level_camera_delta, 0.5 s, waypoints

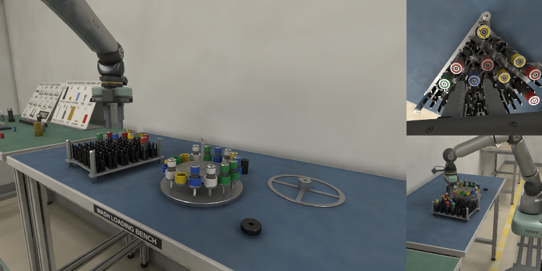R -285 118 680, 0 100 0, 100 0 5, 27. Camera 243, 1 21 98, 100 -3 0

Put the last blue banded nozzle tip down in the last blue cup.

R499533500500500500500
